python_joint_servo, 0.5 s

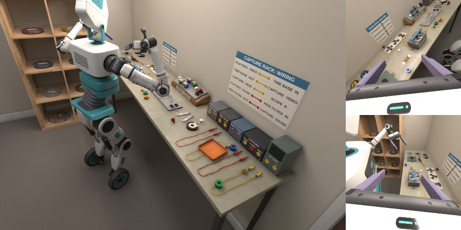R joints 48 45 21 139 -58 96 19, 271 -146 360, 27 87 -42, 93 -34 -11, 128. L joints -3 73 39 95 121 -94 119, 414 410 259, 43 -69 -59, -90 -39 -20, 128. Torso joints 350. Base. Camera -670 -1266 818, 65 51 -57, 65 -76 7
right.servo_j([0.839, 0.786, 0.375, 2.427, -1.004, 1.675, 0.339])
right.gripper.move(0.128)
left.servo_j([-0.050, 1.282, 0.688, 1.666, 2.104, -1.637, 2.082])
left.gripper.move(0.128)
torso.move(0.350)
base.move(0.000, 0.000, 0.000)

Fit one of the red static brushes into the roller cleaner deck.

right.servo_j([0.837, 0.786, 0.378, 2.430, -1.003, 1.675, 0.340])
left.servo_j([-0.050, 1.281, 0.689, 1.667, 2.103, -1.640, 2.082])
base.move(0.000, 0.000, 0.297)
